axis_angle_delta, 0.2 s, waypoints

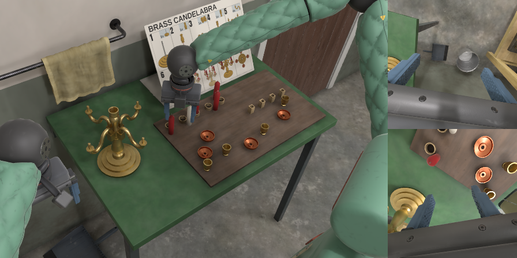R 675 -3 153, -1 1 -100, -68 -74 0, 66. L 499 469 301, 0 0 -100, 0 100 0, 110. Base. Camera 21 532 1019, 50 -46 -74, -62 -78 7

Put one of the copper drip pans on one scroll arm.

right position: -1.9 -7.6 -6.4; rotation: -0.01 0.01 1.00 4.5; gripper: 6.5
left position: 0.0 0.0 0.0; rotation: 0.98 -0.18 0.08 0.1
base: 0.0 0.0 0.0
